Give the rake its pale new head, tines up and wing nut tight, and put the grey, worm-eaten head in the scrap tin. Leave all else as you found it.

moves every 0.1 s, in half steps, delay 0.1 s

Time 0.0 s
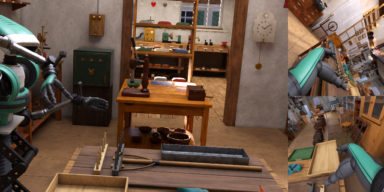C512 R421584620566568469457500410096t515488623i521606624m504606625r487607622l472604602e334522617 L440618758523489403403494478096t515512623i521394624m504394625r487393622l472396602e326653786

hold
B500501499
B500504495
B500509489
B500514482
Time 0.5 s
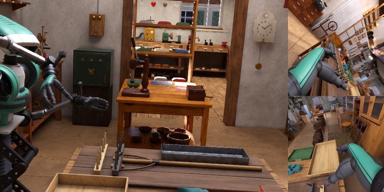C512 R420584619566569469457500410096t515488623i521606624m504606625r487607622l472604602e333522618 L440618757522489403403494479096t515512623i521394624m504394625r487393622l472396602e326653787

B501519477
B501523472
B501528466
B502532461
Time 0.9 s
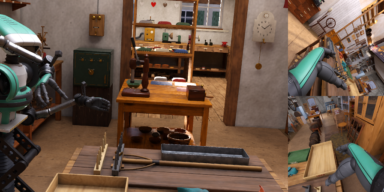C512 R413584622563568464450500413096t515488623i521606624m504606625r487607622l472604602e327522625 L443618758515489402401494486096t515512623i521394624m504394625r487393622l472396602e331653794

B502536456
B502539451
B503543446
B504546442
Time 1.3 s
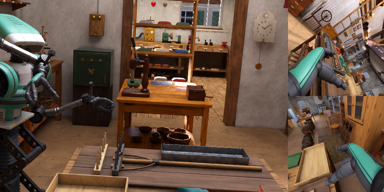C512 R400584626558568456439500421096t515488623i521606624m504606625r487607622l472604602e316522640 L448618757502489401400494499096t515512623i521394624m504394625r487393622l472396602e341653807

B504549439
B504552435
B504556432
B504558428
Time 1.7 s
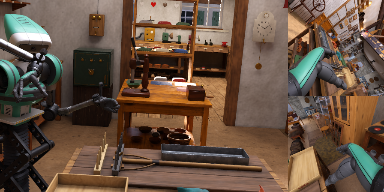C512 R385584635549568446426500433096t515488623i521606624m504606625r487607622l472604602e305522663 L456618754483489402402494517096t515512623i521394624m504394625r487393622l472396602e359653823

B505560426
B505561424
B505563422
B506564421
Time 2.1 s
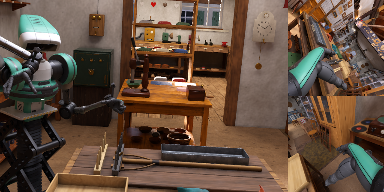C512 R368584649536568437413500451096t515488623i521606624m504606625r487607622l472604602e297522693 L464618751462489408408494538096t515512623i521394624m504394625r487393622l472396602e384653838

B506565420
B506565419
R503500499 B506565419
B506564419
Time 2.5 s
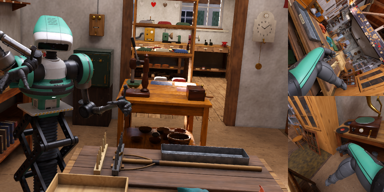C512 R355583668520568430404500473096t515488623i521606624m504606625r487607622l472604602e295522728 L471618744442489419420494559096t515512623i521394624m504394625r487393622l472396602e414653848

B505564420
B505563421
B505562423
B506561425
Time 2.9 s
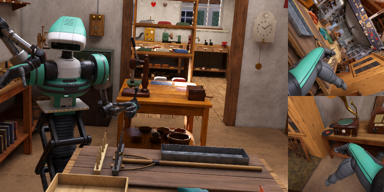C512 R346583690503568427400500496096t515488623i521606624m504606625r487607622l472604602e302522761 L477618736425489435435494576096t515512623i521394624m504394625r487393622l472396602e446653851

B505559427
B505557429
B504554433
B504551436
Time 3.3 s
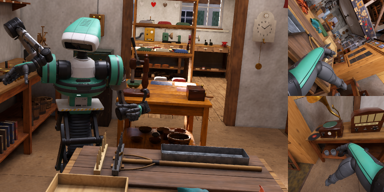C512 R342583712486568428402500519096t515488623i521606624m504606625r487607622l472604602e319522796 L481618727412489455455494589096t515512623i521394624m504394625r487393622l472396602e481653844

B503548440
B503545444
B502542449
B502538453
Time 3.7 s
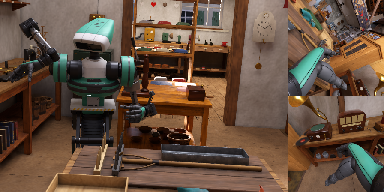C512 R343583727476568431406500534096t515488623i521606624m504606625r487607622l472604602e330522811 L482618721406489468469494595096t515512623i521394624m504394625r487393622l472396602e497653838

B502534458
B502529463
B501525469
B500521474
